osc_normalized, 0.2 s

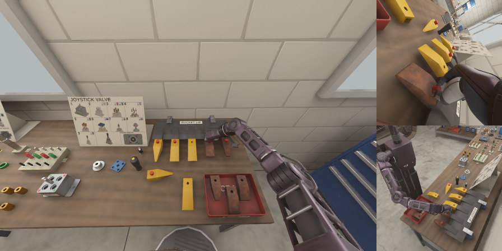R 583 8 83, 33 9 -94, -26 97 0, 2, tips 13 31 103, 13 53 105, 5 38 53, -8 35 48, -18 35 43. Base. Camera 131 17 651, 68 17 -71, 25 -97 0

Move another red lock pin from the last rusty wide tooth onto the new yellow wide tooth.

[0.006, 0.003, 0.062, 0.000, 0.000, 0.000, 0.99, -0.006, -0.005, 0.010, 0.000, 0.000, 0.000, 0.000, 0.000, 0.000, 0.000, 0.006, -0.006, 0.000, 0.000, 0.000, 0.000, 0.000, 0.000]
